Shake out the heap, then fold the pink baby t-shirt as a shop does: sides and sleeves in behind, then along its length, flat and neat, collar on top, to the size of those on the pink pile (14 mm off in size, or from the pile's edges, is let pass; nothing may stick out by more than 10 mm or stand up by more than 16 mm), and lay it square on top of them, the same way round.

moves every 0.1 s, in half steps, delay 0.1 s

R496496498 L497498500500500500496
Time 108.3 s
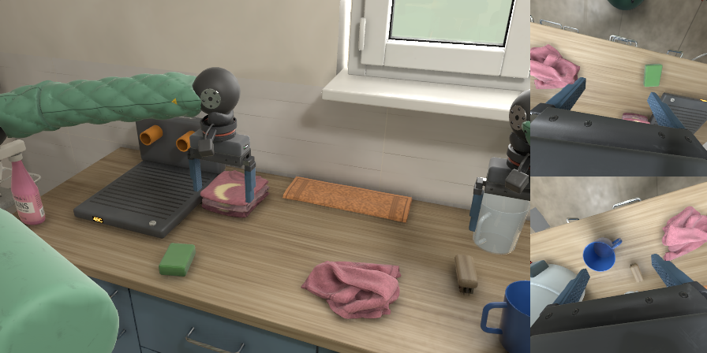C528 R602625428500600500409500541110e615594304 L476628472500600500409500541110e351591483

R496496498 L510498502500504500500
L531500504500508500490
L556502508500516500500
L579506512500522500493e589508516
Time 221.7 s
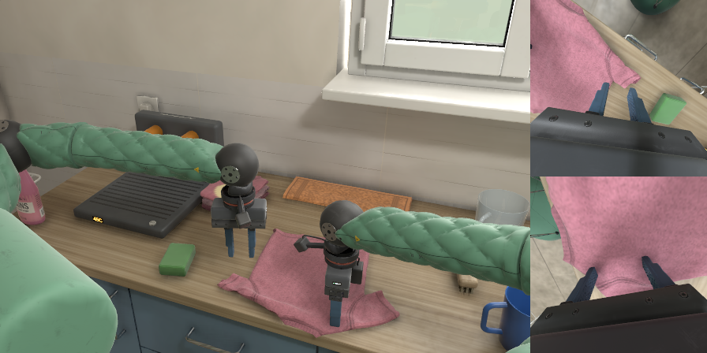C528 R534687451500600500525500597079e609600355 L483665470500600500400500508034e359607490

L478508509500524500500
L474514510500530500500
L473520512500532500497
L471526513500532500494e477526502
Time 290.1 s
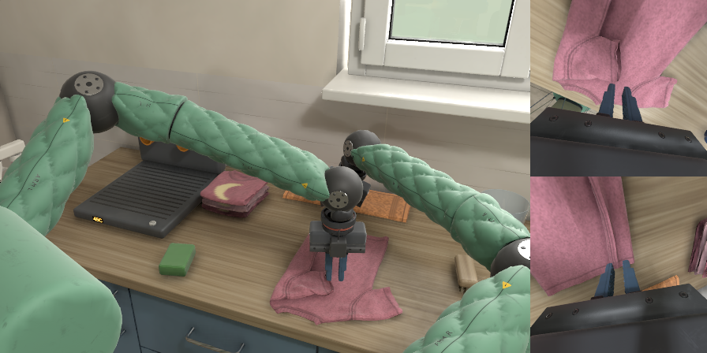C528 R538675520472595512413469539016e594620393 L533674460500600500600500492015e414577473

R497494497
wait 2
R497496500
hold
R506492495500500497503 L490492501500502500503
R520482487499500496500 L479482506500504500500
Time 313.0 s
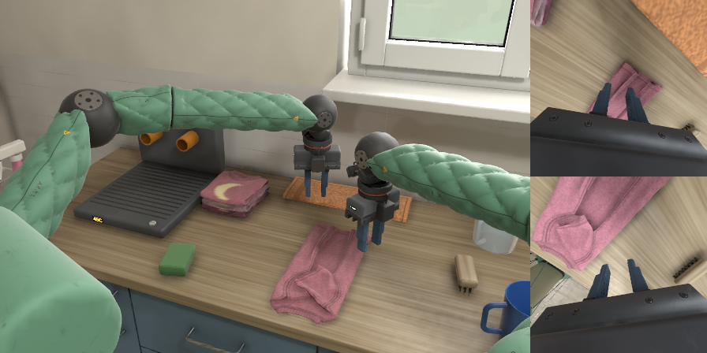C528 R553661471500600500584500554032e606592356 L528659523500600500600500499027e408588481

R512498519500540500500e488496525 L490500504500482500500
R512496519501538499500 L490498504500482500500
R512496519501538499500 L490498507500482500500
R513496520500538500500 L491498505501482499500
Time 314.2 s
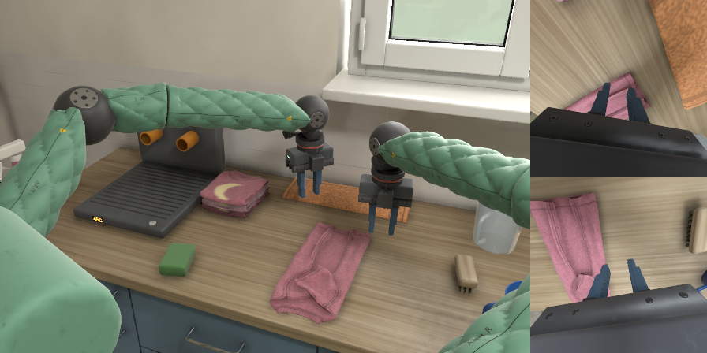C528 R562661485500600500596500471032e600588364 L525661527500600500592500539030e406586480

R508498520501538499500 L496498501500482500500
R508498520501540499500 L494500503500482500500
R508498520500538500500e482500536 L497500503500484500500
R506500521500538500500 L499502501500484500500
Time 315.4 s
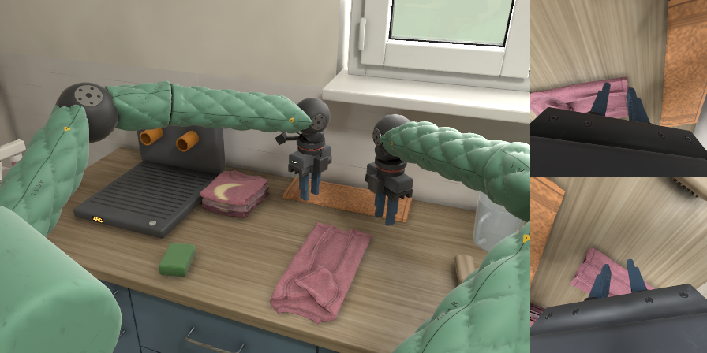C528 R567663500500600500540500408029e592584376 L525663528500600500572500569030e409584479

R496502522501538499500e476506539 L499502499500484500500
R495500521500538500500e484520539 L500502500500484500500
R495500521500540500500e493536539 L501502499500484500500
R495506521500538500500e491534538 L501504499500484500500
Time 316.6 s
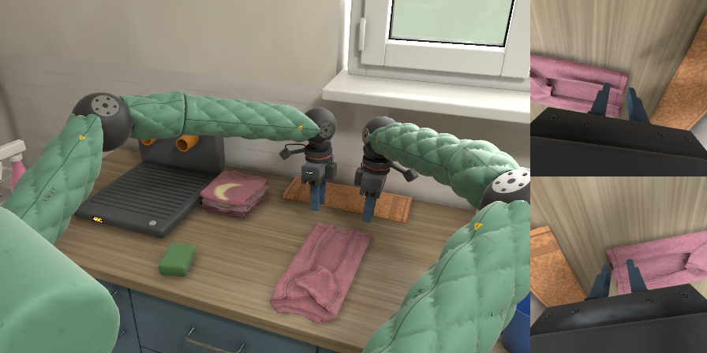C528 R560671514490599494463491408029e584590392 L532671526503599489544509590030e415589479

R480510505497508508500 L510510491492494497500
hold
L496492496
R496496498
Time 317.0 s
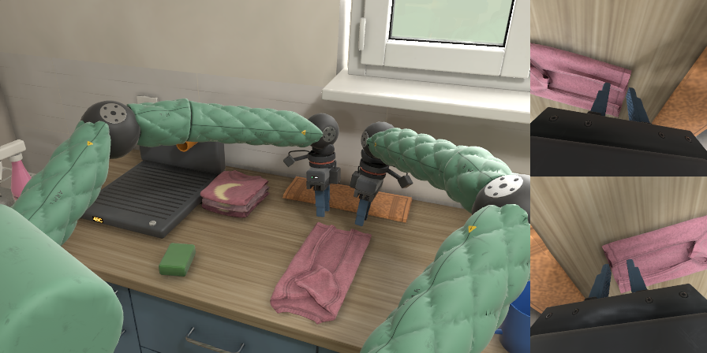C528 R557674515485598492459486410029e583594395 L534674525504599483541513590030e417594481

hold
hold
L499498501
R497498500 L499498501
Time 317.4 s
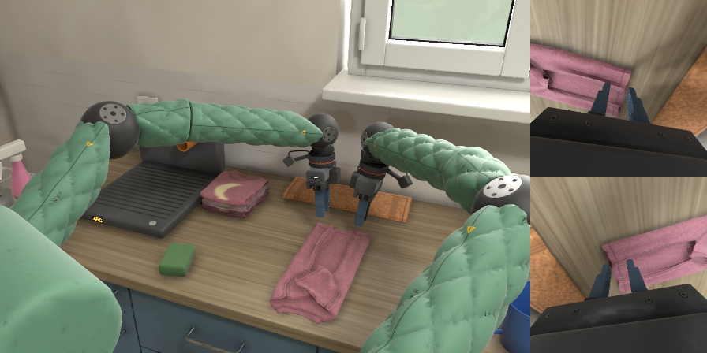C528 R557674515485598492459486410029e583594395 L534674525504599483541513590030e417594481

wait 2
R499496499
hold
R499500499 L497500500
R500506503 L499508501
R501518504 L500518503
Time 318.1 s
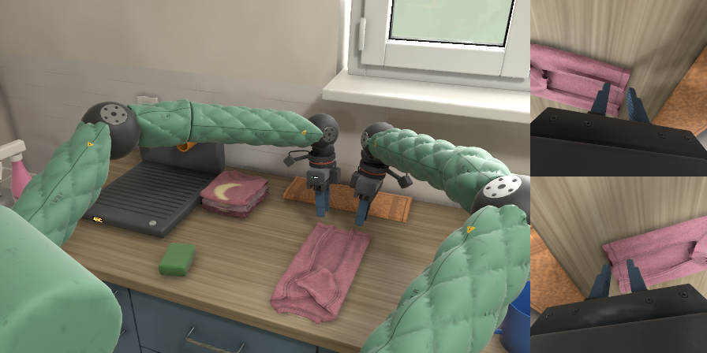C528 R557675515485598492459486410029e583594395 L534674526504599483541513590030e418595481

R502528509501500499500 L503530503501500499500
R504536507 L503536503
R501538504501500499500 L499540501
R500534500 L497534500501500499500
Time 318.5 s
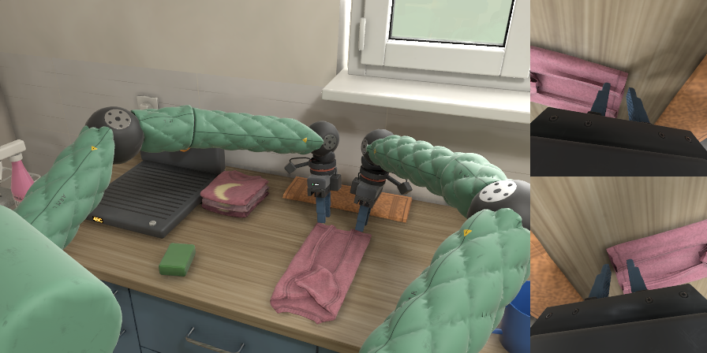C528 R558681517485599492459487410029e583598397 L535681526505599484541513590030e419598482

R499524499501500499500 L496526498
R497516497 L496516498
hold
L499502499
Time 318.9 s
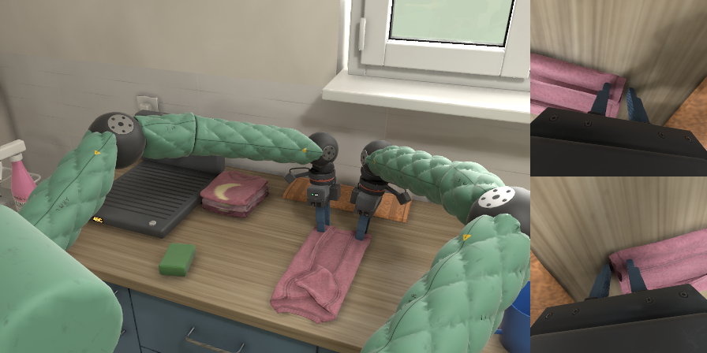C528 R558687517486599493459488410029e583600398 L535687527505599485541512590030e419601483

hold
hold
L497502497499500501497
R496504496496500501493 L497502497499500501493
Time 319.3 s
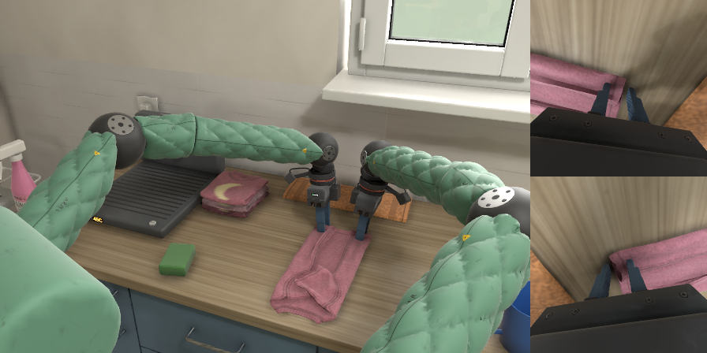C528 R558687517486599494459488409029e583600398 L535687527505599485541512590030e419601483

R495504494 L496502496496500501500
R493504493494500503488 L495502494494500503487
R493502493494500503500 L496502493494500503500
R493502493493500504494 L496502493494500503494
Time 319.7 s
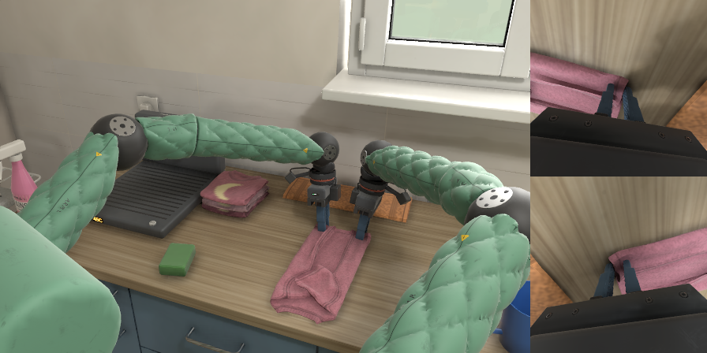C528 R558687517485598491459486410018e583601398 L535687526503598483541515590018e420602483

R495502491493500504500 L495502491493500501500
R495502491494500503496 L495500491493500501496
R495502491494500503500 L495502491494500503500
R496502493494500503497 L496500493494500503497
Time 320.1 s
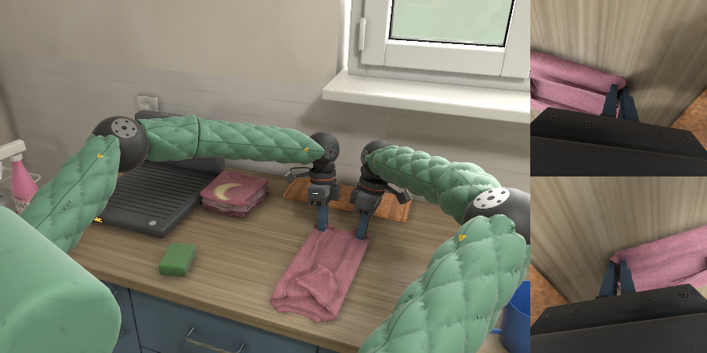C528 R557687516483598487459481410007e582602399 L534687525502598478540519589008e421603483

R496502493494500503500 L495500494494500503500
R495502494494500503500 L495502494494500503500
R495502494 L495500494
R497502494497500500500e485516522 L495500494497502500500
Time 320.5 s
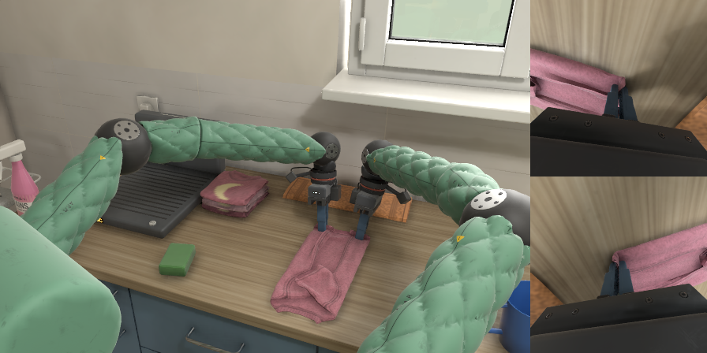C528 R557687515481597484460477411004e582603400 L534687524500597475540523589004e422604483

R497502494497500500490 L496500496497502500490
hold
R497502497
hold
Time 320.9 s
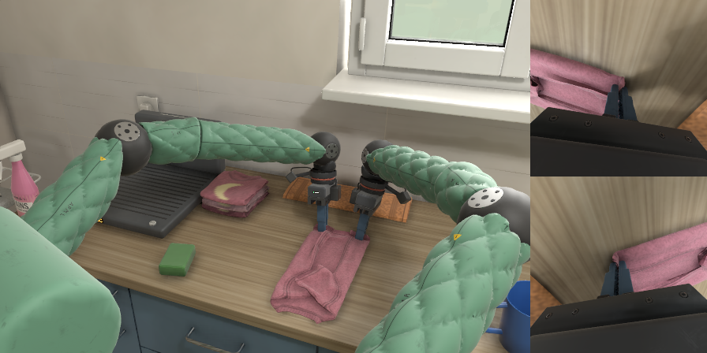C528 R557687515481597483460476412004e581602401 L534687524500596474541524588004e422605483

hold
Le512540508
Le502564517
L496502498e499576520
Le501580518
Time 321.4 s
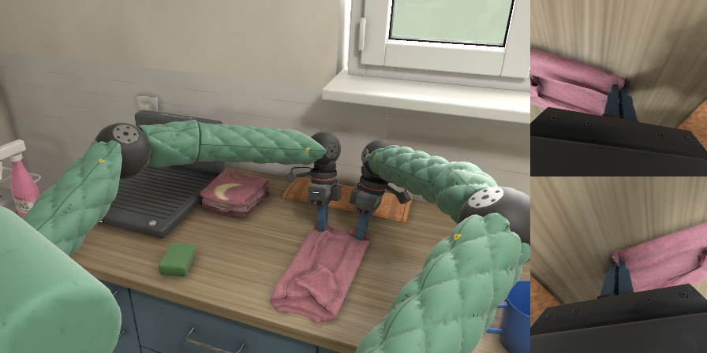C528 R557687515481597483460476412004e581602401 L534687524500597474541524588004e420609485

Le504582516
Le507582513
Le508580509
Le511582506
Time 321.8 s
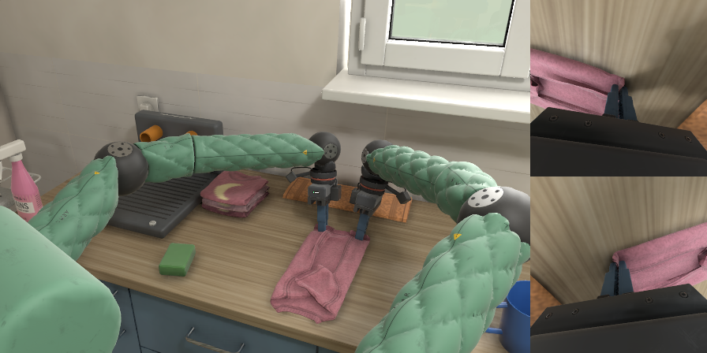C528 R557687515481597483460476412004e581602401 L534687524500597474541524588004e417621489

Le514580503
Le517582501
Le520582498
Re489520518 L496500498e523576495
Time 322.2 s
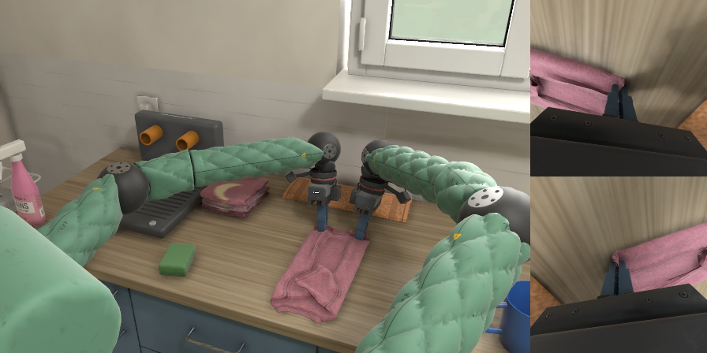C528 R557687515481597483460476412004e581602401 L534687524500597474541524588004e416635490

R497492497501500499500 L494490497503500500500e517538495
R497478494506500497500 L496478496506500497500e510504499
R495458488510500496500 L493458490512500495500e493480501
R492444483513500493500 L489444483513500493500
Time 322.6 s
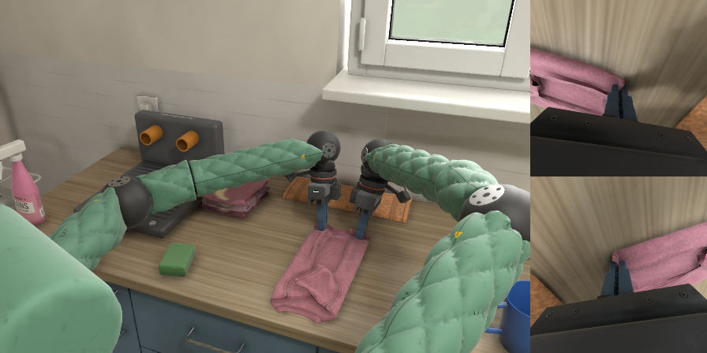C528 R557685515482597484460478411004e582600399 L534685524501597476541522589004e415642491

R487438477514500492500 L487438477513500493500
R484440471516500494500 L484440474513500493500
R483452464513500493500 L482452465513500493500
R482458462512500495500 L482456462513500493500
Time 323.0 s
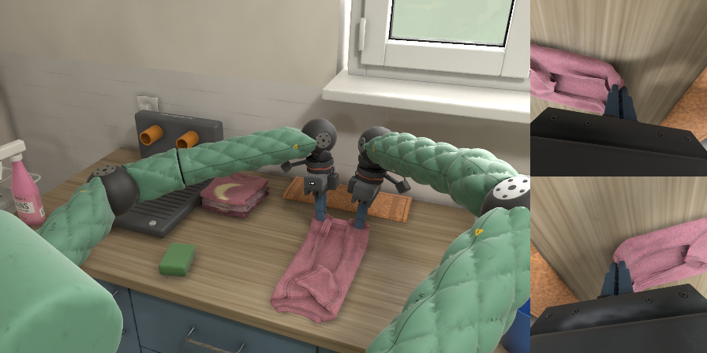C528 R555674510486599495459489409004e585591390 L532674519505599486541511590004e408635492

R479460460512500495500e513470469 L479460460513500493500
R478462455513500493500e514470465 L476462454512500495500e473492506
R476466451513500493500e514476465 L475466449512500495500
R475470447512500495500 L474474448512500495500
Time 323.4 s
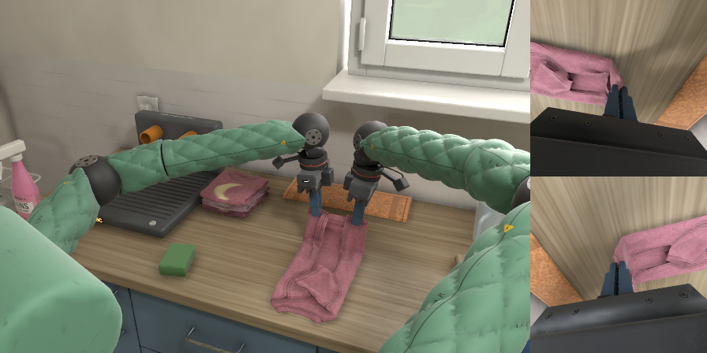C528 R551666502490599504459499409004e589582379 L528665511510599495541500591004e399630494

R475474447510500496500 L475474449512500495500
R474480448512500495500 L474480448512500495500
R474486445512500495500 L472486447512500495500
R473486444512498495500 L471488445510500493500
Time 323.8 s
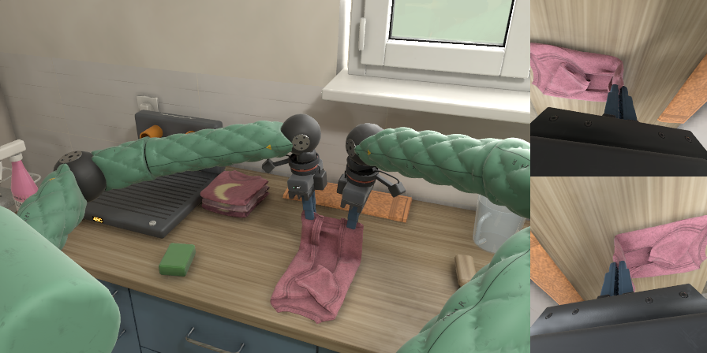C528 R546661491494599513459509409004e593577367 L523661500513599504541491591004e391627494

R474492445509500495500 L474492445509500495500
R473496444510500493500e504486472 L474496445510500496500
R471500445512500495500e504488469 L472500447512500495500
R473500444512500495500e505492470 L471500445512502495500
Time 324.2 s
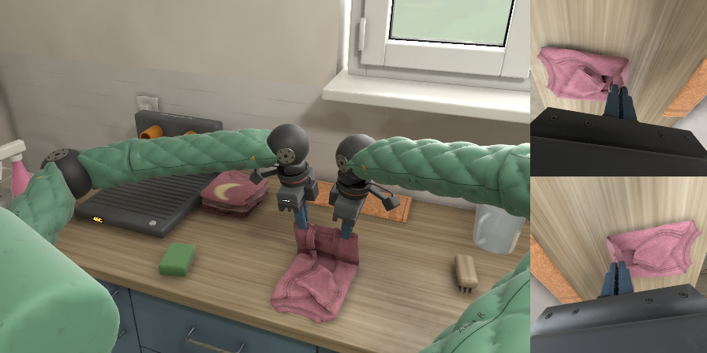C528 R541660479498598521459518410004e595572357 L518660489517598512540482590004e385626495

R474506445512500495500e507496475 L471506445512500495500
R474510448512500495500e515508478 L475510447512500495500e493534504
R479512457509500495500e522528488 L481512455509502498500e512598508
R487510471506500497500e521534497 L487512471506500497500e527640505
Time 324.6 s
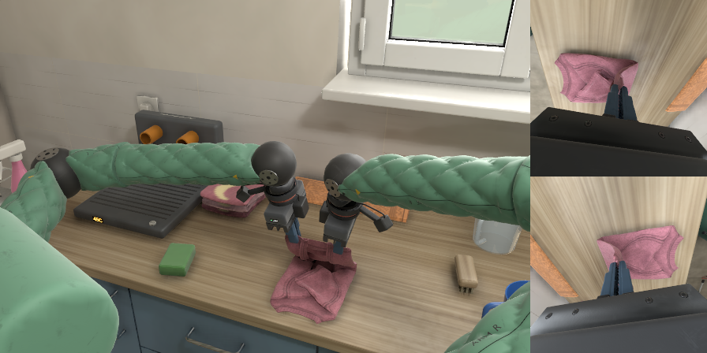C528 R535662467502596530460528412004e597570348 L513661477521595521540472587004e380627495

R489508480504500499500e514522501 L488512481506498497500e527630500
R488508481506500497500 L487510482506498497500e523602495
R485506475507500496500 L485508478506500497500e520586492
R482514465509500495500e520532498 L483516467509500498500e526606487
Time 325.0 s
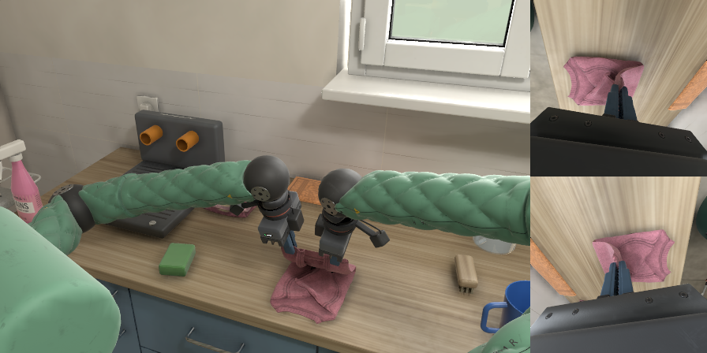C528 R533664463503594533461532414004e600574345 L510664472523594525539468586004e384651495

R480524461510500493500e537562499 L482524460513500496500e528620477
R485534463512500495500e542576502 L485534463514500495500e518606481
R486532470512500495500e538578503 L486532470512500495500e506578480
R501488513496500501500e487482515 L495500507500500500500
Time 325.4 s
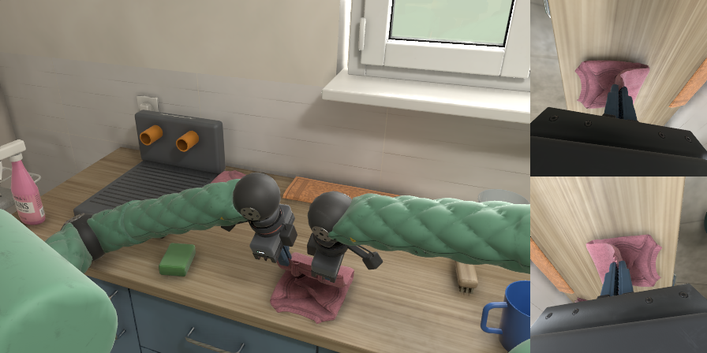C528 R530669455507591540462540416004e606583342 L508667466525592530538462584004e388668493

hold
hold
hold
hold
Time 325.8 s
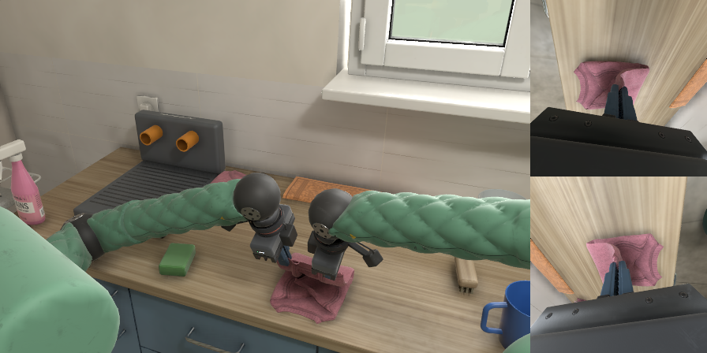C528 R530668457506592538462538416004e604580343 L507667467526592530538462584004e388668493

hold
hold
hold
R499496499499498499500 L499496499501506501500
R499496499499496499500 L499496499501512501500
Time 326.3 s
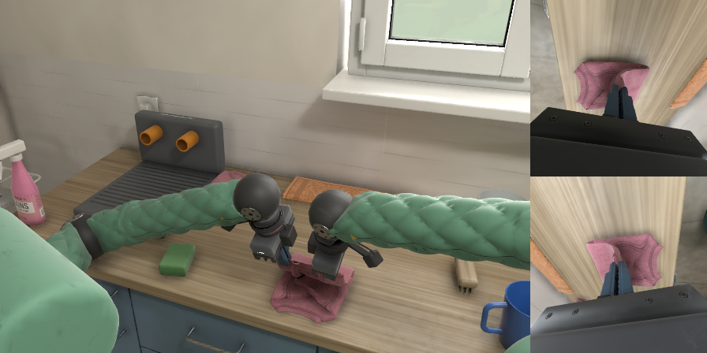C528 R531668457506592539462538416004e604580343 L507667467525592530538462584004e388668493

R497494500497494500500 L497496500500518503500
R496492498497492500500 L497494500501524504500
R497492497496490498500 L499494499503528506500
R499494499496490498500 L497496497503528506500e483478505
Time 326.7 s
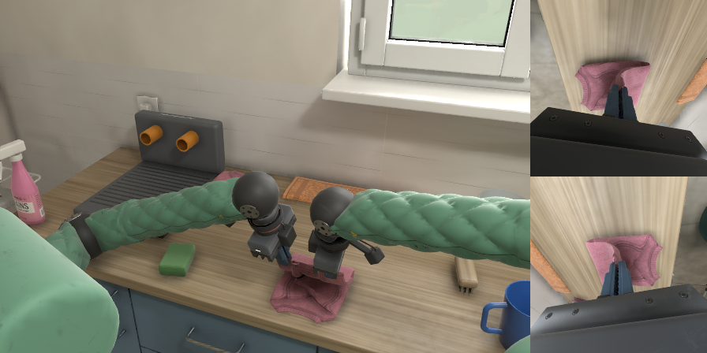C528 R530667457505593537466536413004e605580343 L507667467527592527550463578004e387667493

R497494500496492501500 L497496500500528506500e477460508
R497494500496492501500 L497496500500526506500
R499494499497492500500 L497496497501522504500
R499496499499494499500 L497496497501516501500
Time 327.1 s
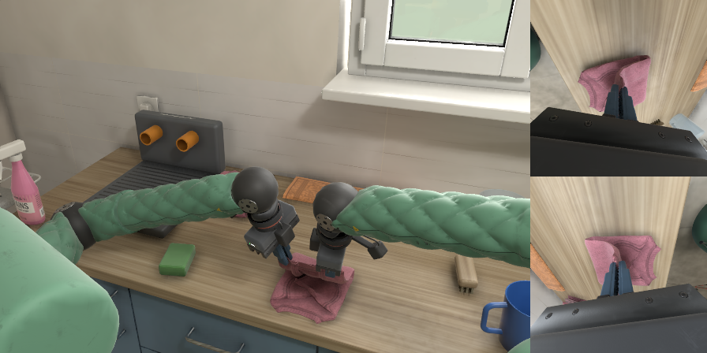C528 R531667457502594534472533410004e605581343 L508666467528593522566465566004e383661495

L497496500500510500500
hold
hold
hold
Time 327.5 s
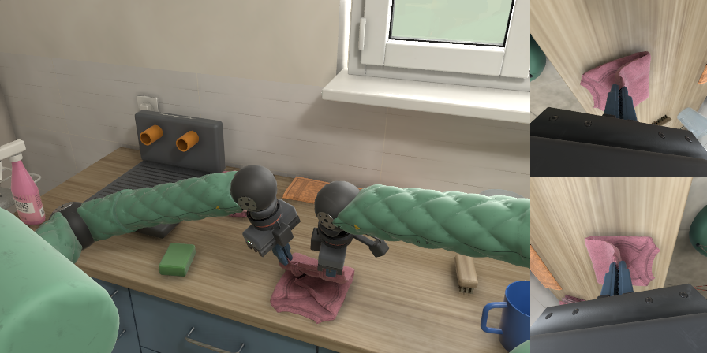C528 R531666457502594534474533409004e605581342 L508666467529594520571465561004e382661495

L497498497
hold
R496496498 L497496497
R497494497 L496496496
R497494497
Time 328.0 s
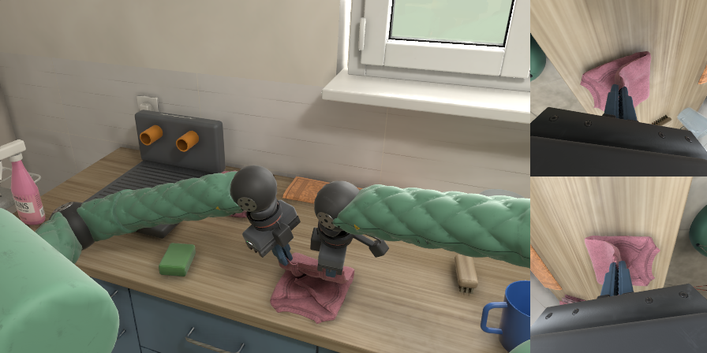C528 R531666457502594534474533409004e605581342 L508666466529594521571465561004e382661495

hold
hold
Le500496500
Le491474502
